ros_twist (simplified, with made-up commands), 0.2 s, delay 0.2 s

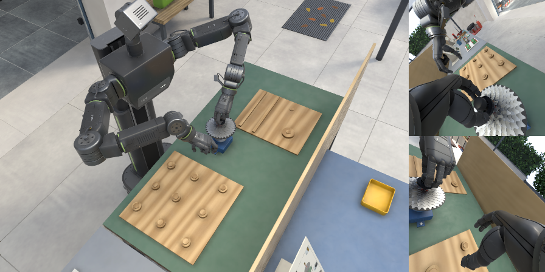R 513 -90 212, 0 0 -100, 76 65 0, 60, tips 12 3 105, 20 76 105, 5 76 105, -8 34 55, -18 33 50. L 440 98 189, 0 1 -100, -25 97 1, 34, tips 12 -16 105, 19 -62 105, 6 -63 106, -8 -33 55, -18 -32 49. Base. Camera 1067 -626 1259, -45 44 -78, 74 67 -4

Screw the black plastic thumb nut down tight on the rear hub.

right_twist: {linear: {x: 0.001, y: -0.002, z: -0.001}, angular: {x: 0.00, y: 0.00, z: 0.00}}
right_gripper: {position: 0.059}
right_thumb: {thumb_x: 0.000, thumb_y: 0.000, thumb_z: 0.000}
right_index: {index_x: 0.000, index_y: 0.000, index_z: 0.000}
right_middle: {middle_x: 0.000, middle_y: 0.000, middle_z: 0.000}
right_ring: {ring_x: 0.000, ring_y: 0.000, ring_z: 0.000}
right_little: {little_x: 0.000, little_y: 0.000, little_z: 0.000}
left_twist: {linear: {x: 0.000, y: -0.001, z: 0.000}, angular: {x: 0.00, y: -0.01, z: 1.82}}
left_gripper: {position: 0.034}
left_thumb: {thumb_x: 0.000, thumb_y: 0.000, thumb_z: 0.000}
left_index: {index_x: 0.000, index_y: 0.000, index_z: 0.000}
left_middle: {middle_x: 0.000, middle_y: 0.000, middle_z: 0.000}
left_ring: {ring_x: 0.000, ring_y: 0.000, ring_z: 0.000}
left_little: {little_x: 0.000, little_y: 0.000, little_z: 0.000}
cmd_vel: {linear: {x: 0.000, y: 0.000}, angular: {z: 0.00}}
